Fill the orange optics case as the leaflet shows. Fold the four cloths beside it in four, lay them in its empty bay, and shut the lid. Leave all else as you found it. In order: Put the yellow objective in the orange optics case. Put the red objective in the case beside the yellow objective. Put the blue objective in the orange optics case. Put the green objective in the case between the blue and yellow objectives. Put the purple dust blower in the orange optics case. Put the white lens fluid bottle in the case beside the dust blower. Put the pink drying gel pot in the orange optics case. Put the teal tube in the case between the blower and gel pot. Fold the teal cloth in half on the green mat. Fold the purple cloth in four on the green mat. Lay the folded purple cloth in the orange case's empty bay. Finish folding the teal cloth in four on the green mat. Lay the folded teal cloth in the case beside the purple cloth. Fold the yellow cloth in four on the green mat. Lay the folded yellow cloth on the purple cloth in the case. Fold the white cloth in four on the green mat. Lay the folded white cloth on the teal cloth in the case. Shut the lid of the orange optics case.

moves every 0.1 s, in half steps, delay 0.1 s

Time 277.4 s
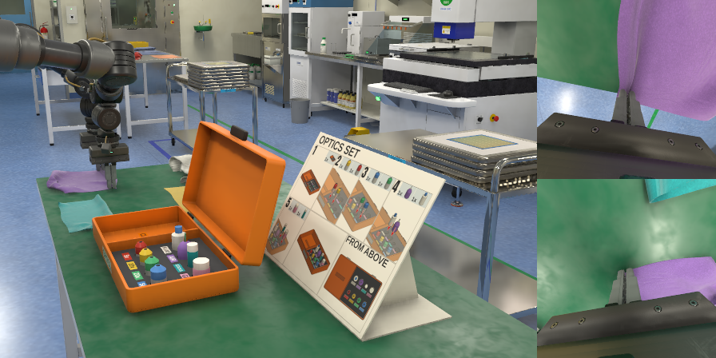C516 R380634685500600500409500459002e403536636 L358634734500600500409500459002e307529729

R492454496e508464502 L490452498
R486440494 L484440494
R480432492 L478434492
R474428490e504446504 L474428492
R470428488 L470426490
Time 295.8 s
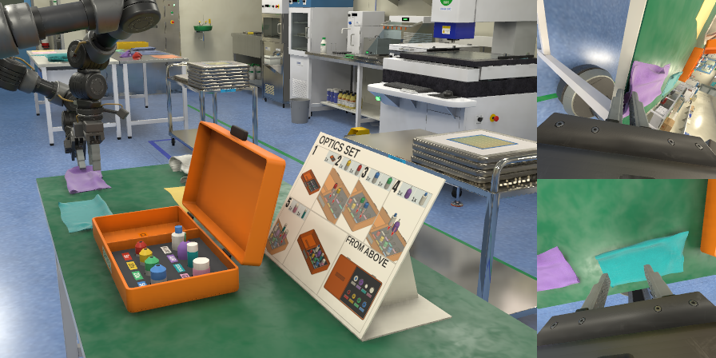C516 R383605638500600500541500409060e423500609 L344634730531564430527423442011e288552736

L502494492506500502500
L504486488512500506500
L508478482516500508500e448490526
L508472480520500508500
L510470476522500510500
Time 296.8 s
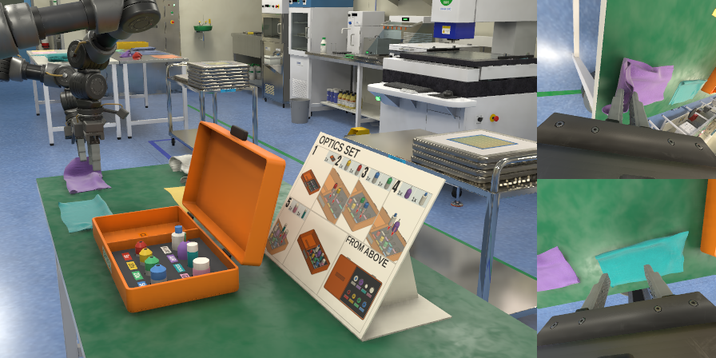C516 R383605638500600500541500409060e423500608 L349623720521586453535449422011e276547743

L504488488510500504500
hold
L500500498
hold
hold
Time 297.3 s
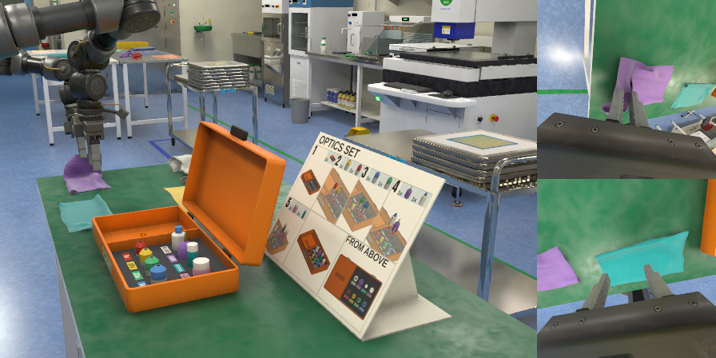C516 R383605638500600500541500409060e423500609 L350620717518590461537457418011e278543744

hold
hold
L500500498
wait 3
L502496496504500502500
L504492490508500504500
L508484482514500508500e526472496
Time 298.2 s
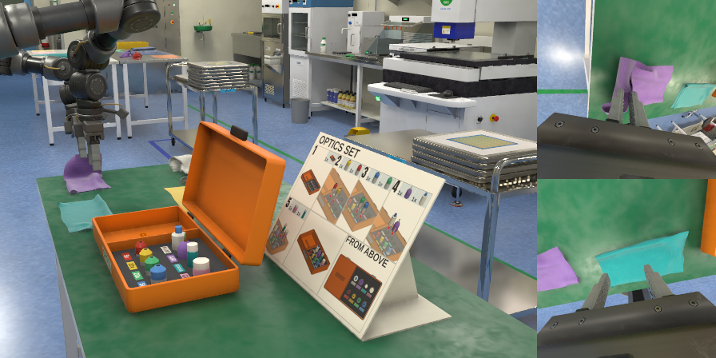C516 R383605638500600500541500409060e423500609 L350620717517591463537459417011e279543743

L510476476520500510500e538454494
L512470470524500512500e550444488
L512470466528500512500e566442478
L514474464528500514500e570440468
L514480462528500512500e578444458
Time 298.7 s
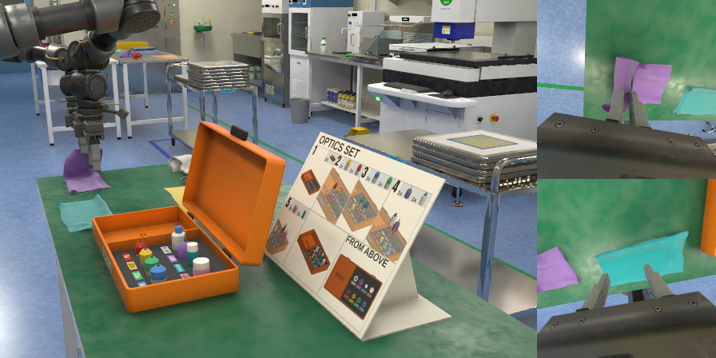C516 R383605638500600500541500409060e423500608 L353613709508598482541481411011e290532741

L514494460524500510500e572458454
L516508458520500508500e570472448
L516520458516500508500e568482444
L516524460514500508495e566482440
L514526460514500508495e560490438
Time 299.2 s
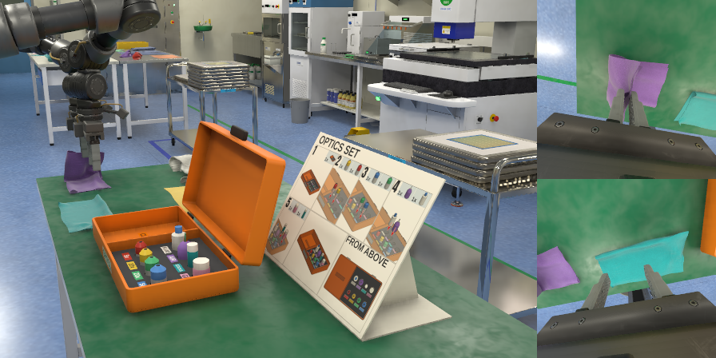C516 R383605638500600500541500409060e423500609 L357615699499600502541502409010e309522728

L516524460514500506495e556494436
L512528462512500504500e544508444
L512528466508500502500e536514452
L512528470506500502500e524520460
L512528470504500502500e522524462
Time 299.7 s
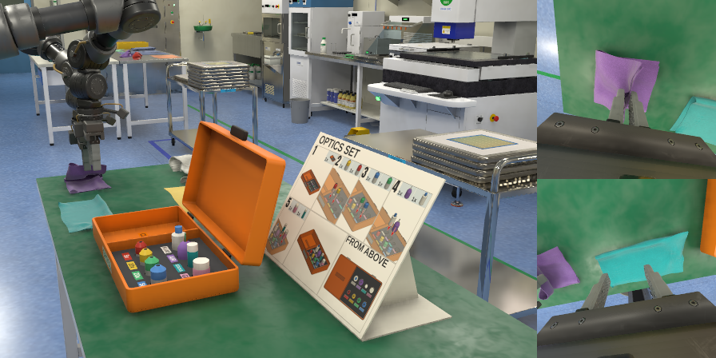C516 R383605637500600500541500409060e423500608 L361622689494599512541513410009e322522713

L510526472504500502500
L510524474506500502500
L508516480
L504512488
hold
